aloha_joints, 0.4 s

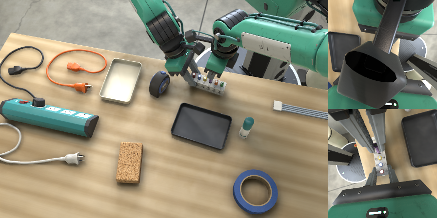R joints 106 14 -117 109 -60 41 134, 420 89 28, -25 40 -88, 85 53 0, 31. L joints -52 143 51 138 97 -53 31, 392 133 81, 7 -12 -99, -85 -52 0, 9. Torso joints 519. Camera 799 506 887, -25 -40 -89, -82 58 -3
[-0.914, 2.491, 0.898, 2.400, 1.692, -0.927, 0.545, 0.08, 1.847, 0.238, -2.045, 1.911, -1.050, 0.717, 2.341, 0.28, 0.519]

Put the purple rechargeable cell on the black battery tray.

[-0.879, 2.354, 0.884, 2.270, 1.815, -1.027, 0.256, 0.00, 1.846, 0.238, -2.044, 1.910, -1.049, 0.720, 2.340, 0.00, 0.518]
